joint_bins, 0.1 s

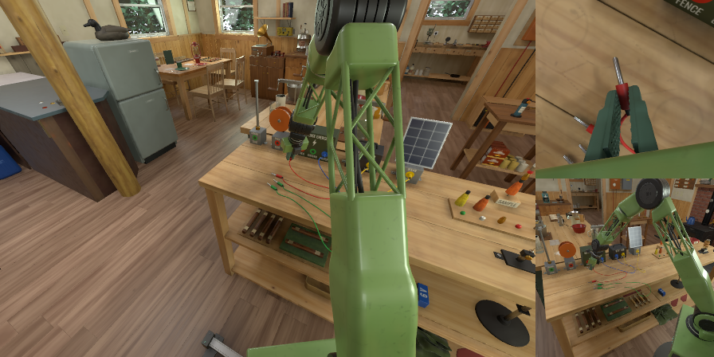R joints 2 34 109 16 17 -27, 885 -4 936, 36 7 -93, 19 -98 0, 12. Torso joints 568. Base. Head -6 38. Camera 26 186 1502, 78 -8 -62, -10 -100 0

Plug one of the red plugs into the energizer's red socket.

128 129 126 109 128 160 16 128 128 128 128 128 128
